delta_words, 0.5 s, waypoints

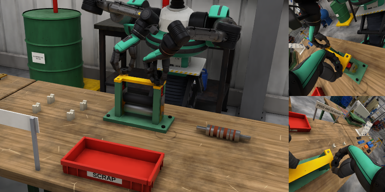R -63 443 1259, 1 100 0, -95 1 -31, 23, tips 15 28 124, 24 66 125, 6 65 125, -10 43 56, -22 41 51. L 63 442 1152, 1 100 0, 64 -1 -77, 22, tips 17 -28 124, 24 -65 125, 6 -65 125, -10 -43 56, -22 -42 51. Base. Camera 637, 1 40 92, 100 -3 0

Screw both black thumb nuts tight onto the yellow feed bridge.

R left 4 up 3 near 8 ccw 7 close 2t500500500i500500500m500500500r500500500l501499501 L left 5 up 2 away 4 ccw 7 close 1t500501500r500500500l501501501 B500500500
